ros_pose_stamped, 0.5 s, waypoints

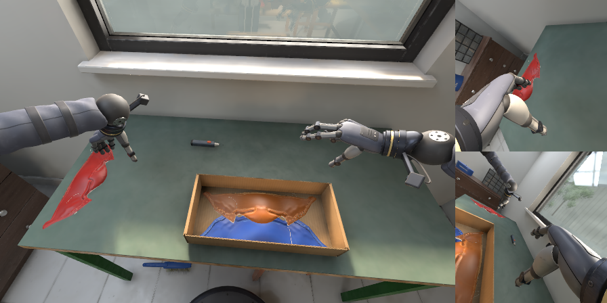R 489 -251 991, 27 51 -82, 39 72 57, 96, tips 15 -12 123, 24 106 124, 6 106 125, -10 40 66, -21 39 59. L 554 343 903, -13 -5 -99, -49 -86 11, 96, tips 15 12 123, 21 -104 125, 4 -107 125, -13 -107 122, -28 -104 102. Base. Head 0 50. Camera 127 -1 1417, 64 0 -77, 0 -100 0
right_pose: {position: {x: 0.4889, y: -0.2510, z: 0.9909}, orientation: {x: 0.231, y: 0.925, z: 0.292, w: 0.072}}
right_gripper: {position: 0.0960}
right_thumb: {thumb_x: 0.0154, thumb_y: -0.0123, thumb_z: 0.1229}
right_index: {index_x: 0.0238, index_y: 0.1062, index_z: 0.1239}
right_middle: {middle_x: 0.0060, middle_y: 0.1064, middle_z: 0.1250}
right_ring: {ring_x: -0.0097, ring_y: 0.0401, ring_z: 0.0660}
right_little: {little_x: -0.0215, little_y: 0.0390, little_z: 0.0594}
left_pose: {position: {x: 0.5539, y: 0.3431, z: 0.9025}, orientation: {x: 0.964, y: -0.257, z: -0.059, w: 0.039}}
left_gripper: {position: 0.0960}
left_thumb: {thumb_x: 0.0150, thumb_y: 0.0123, thumb_z: 0.1229}
left_index: {index_x: 0.0210, index_y: -0.1041, index_z: 0.1248}
left_middle: {middle_x: 0.0040, middle_y: -0.1067, middle_z: 0.1253}
left_ring: {ring_x: -0.0128, ring_y: -0.1072, ring_z: 0.1215}
left_little: {little_x: -0.0277, little_y: -0.1043, little_z: 0.1022}
base: {forward: 0.0000, left: 0.0000, turn_left: 0.000}
head: {pan: -0.002, tilt: 0.874}

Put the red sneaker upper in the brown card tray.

right_pose: {position: {x: 0.4888, y: -0.2507, z: 0.9914}, orientation: {x: 0.231, y: 0.925, z: 0.292, w: 0.073}}
right_thumb: {thumb_x: 0.0150, thumb_y: -0.0126, thumb_z: 0.1231}
right_index: {index_x: 0.0240, index_y: 0.1068, index_z: 0.1239}
right_middle: {middle_x: 0.0060, middle_y: 0.1062, middle_z: 0.1251}
right_ring: {ring_x: -0.0098, ring_y: 0.0404, ring_z: 0.0667}
right_little: {little_x: -0.0212, little_y: 0.0390, little_z: 0.0602}
left_pose: {position: {x: 0.5322, y: 0.4450, z: 0.8862}, orientation: {x: 0.999, y: -0.036, z: -0.002, w: 0.002}}
left_thumb: {thumb_x: 0.0153, thumb_y: 0.0130, thumb_z: 0.1228}
left_index: {index_x: 0.0210, index_y: -0.1068, index_z: 0.1242}
left_middle: {middle_x: 0.0040, middle_y: -0.1070, middle_z: 0.1255}
left_ring: {ring_x: -0.0130, ring_y: -0.1074, ring_z: 0.1218}
left_little: {little_x: -0.0278, little_y: -0.1041, little_z: 0.1020}
